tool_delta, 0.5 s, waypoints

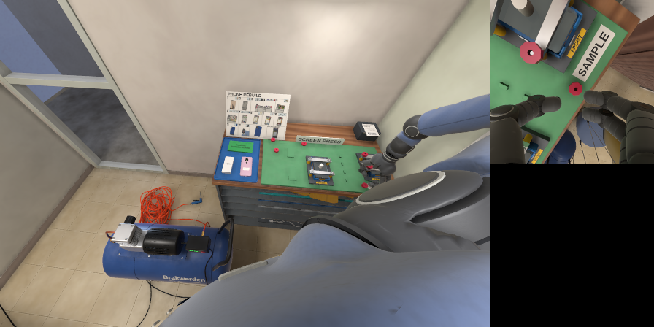R 635 802 513, -1 100 0, 35 0 -94, 33, tips 0 -29 158, 15 27 160, -15 27 160. Base. Head -28 52. Camera 878, 0 79 61, 100 1 0

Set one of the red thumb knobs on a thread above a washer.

R507506521500501485499t500500500i500500500m500500500 B500500500 E500500
